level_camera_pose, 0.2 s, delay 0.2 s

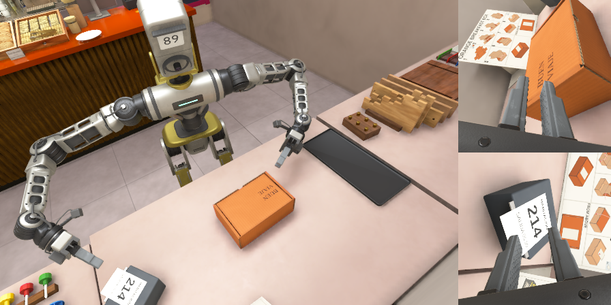R -459 686 262, 75 59 -31, 55 -81 -21, 30. L 104 701 600, -54 17 -82, -19 93 32, 15. Base. Camera 829, -8 72 69, 99 12 0
R385671315575559469555419479030 L526675400446517418481593532015 B500500500

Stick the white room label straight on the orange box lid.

R383671314575557468553418477030
